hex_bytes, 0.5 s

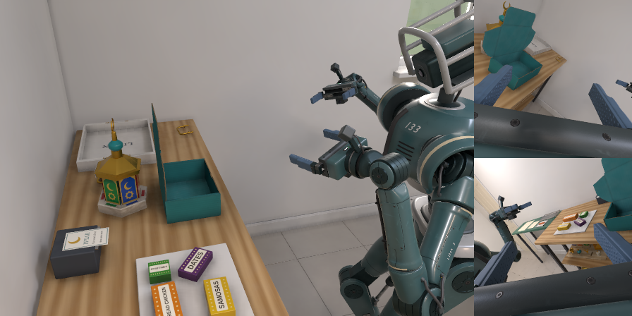R 319 428 1297, -59 2 -81, -76 32 56, 110. L 181 400 846, -60 12 79, 75 -28 60, 110. Base. Camera 754, 0 45 89, 100 0 0

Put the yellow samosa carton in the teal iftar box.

8C17A58EFA7382D7D1000800800800800800800000800800800
